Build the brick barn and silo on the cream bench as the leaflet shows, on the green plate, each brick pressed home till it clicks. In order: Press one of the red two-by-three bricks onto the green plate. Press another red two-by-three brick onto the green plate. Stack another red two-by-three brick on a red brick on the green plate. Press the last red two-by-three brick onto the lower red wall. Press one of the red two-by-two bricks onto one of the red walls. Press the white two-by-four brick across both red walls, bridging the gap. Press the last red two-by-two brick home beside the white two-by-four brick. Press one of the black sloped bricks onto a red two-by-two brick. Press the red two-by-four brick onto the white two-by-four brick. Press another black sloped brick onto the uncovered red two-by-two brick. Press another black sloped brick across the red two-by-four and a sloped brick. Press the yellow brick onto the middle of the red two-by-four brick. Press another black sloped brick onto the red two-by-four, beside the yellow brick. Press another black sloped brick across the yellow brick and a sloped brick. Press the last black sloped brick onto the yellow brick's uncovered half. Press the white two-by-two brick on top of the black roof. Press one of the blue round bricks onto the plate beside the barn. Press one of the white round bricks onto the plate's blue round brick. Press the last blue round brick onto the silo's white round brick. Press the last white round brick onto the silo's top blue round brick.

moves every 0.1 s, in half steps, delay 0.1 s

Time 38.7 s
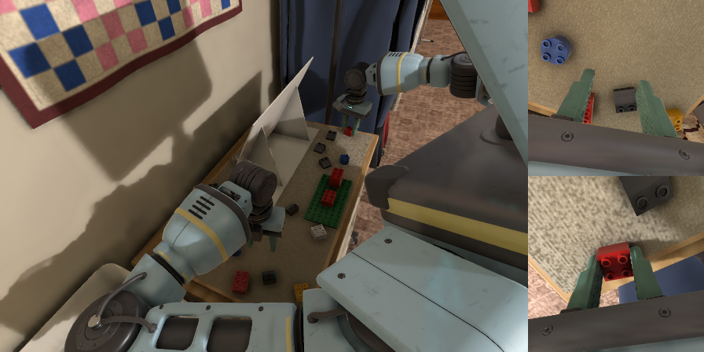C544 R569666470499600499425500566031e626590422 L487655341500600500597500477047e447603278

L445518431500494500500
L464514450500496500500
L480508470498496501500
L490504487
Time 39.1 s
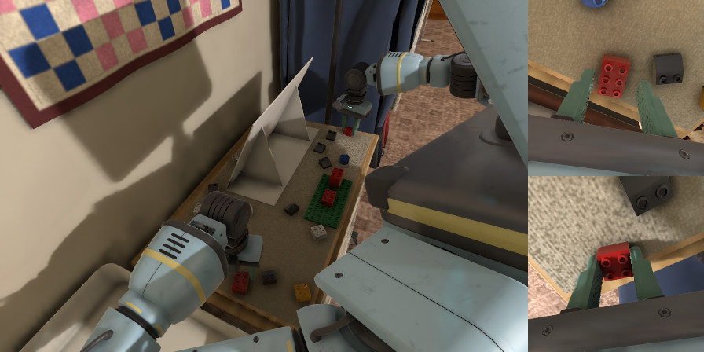C544 R569666470499600499425500566031e626590422 L477658327500600500598500481047e447598257

hold
hold
hold
L502510499
L502520499
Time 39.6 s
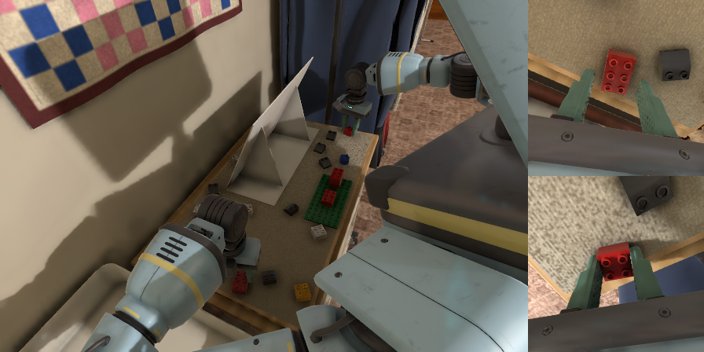C544 R569666470499600499425500566031e626590422 L476659326500600499598500482047e447597255

L502530499
L501530502
L500524500
L498514501
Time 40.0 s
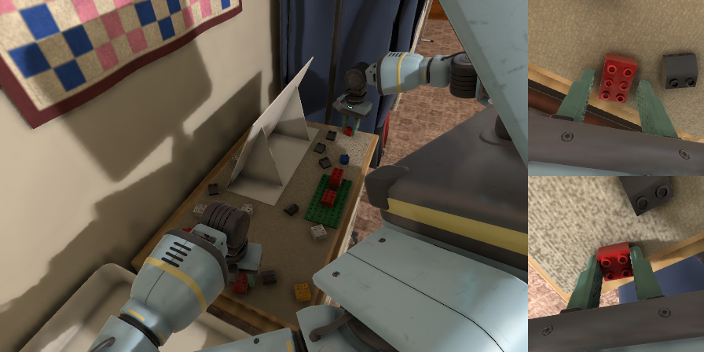C544 R569666470499600499425500566031e626590422 L476663326500600499598500482047e447599256

hold
hold
L500500500501500502460
L500500500501500502460
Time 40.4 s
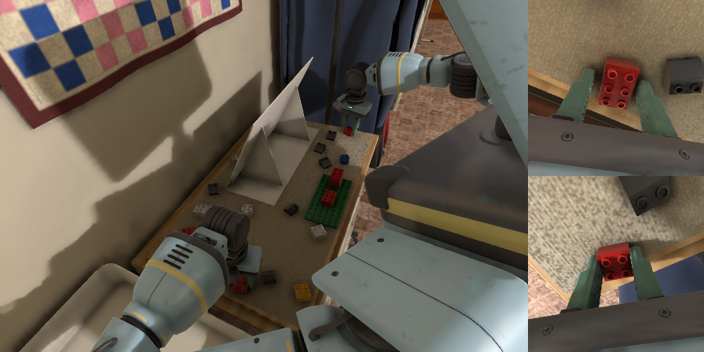C544 R569666470499600499425500566031e626590422 L476666326500600499598500482047e447600256

L500502500500500500460
L500502500500498500469
hold
hold
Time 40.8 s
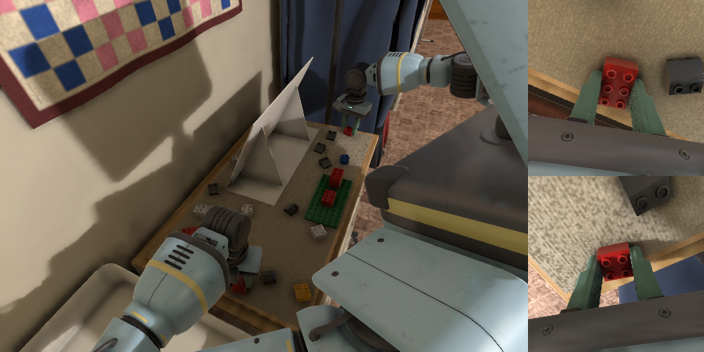C544 R569666470499600499425500566031e626590422 L476666326499600500598501482031e447600256

L506488513499502498500
L514472531499504498500
L530456561500506500500
L549448585500508500500
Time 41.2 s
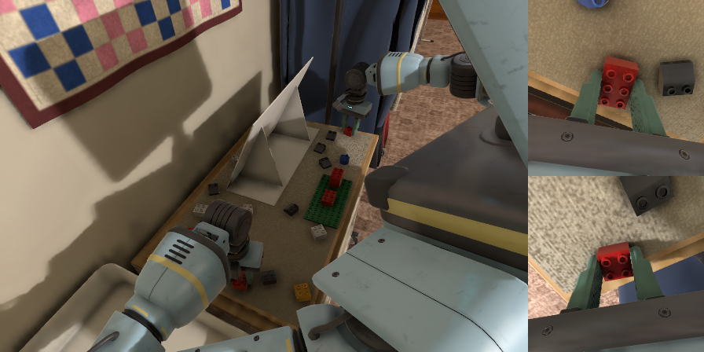C544 R569666470499600499425500566031e626590422 L477663329500600500598500481031e447600259

L570452598500510500500e502510631
L584462598500512500500e514508638
L592476597500512500500e528510641
L597486594500512500500e541512635
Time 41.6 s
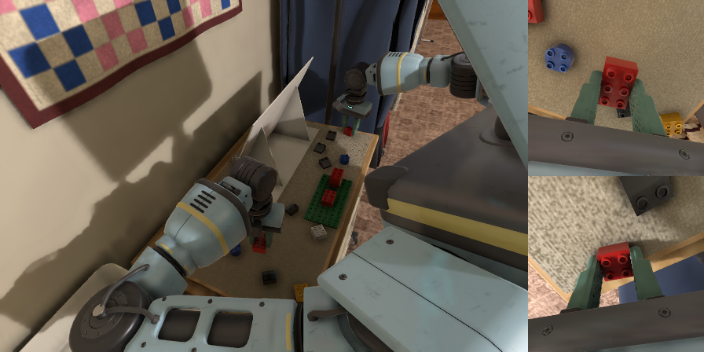C544 R569666470499600499425500566031e626590422 L491653348499600500597500474031e448603285

L600496591500512500500e554512629
L605502591502512499500e566512622
L606510588502512499500e574510611
L602514585502512499500
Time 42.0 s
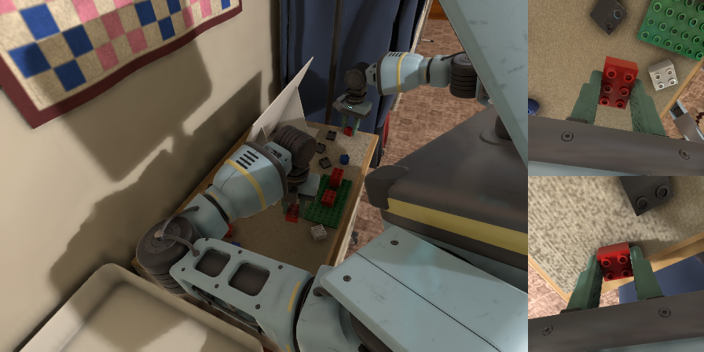C544 R569666470499600499425500566031e626590422 L510652366499600499594500467031e460605313

L591518575502510499500
L577522564500508500500
L552518547500506500500
L531512530
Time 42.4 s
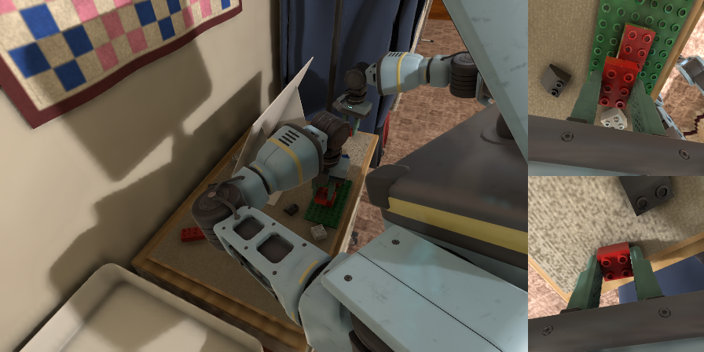C544 R569666470499600499425500566031e626590422 L533656384499600499591501459031e477607332

L513506514
L502502505502500499500
hold
hold
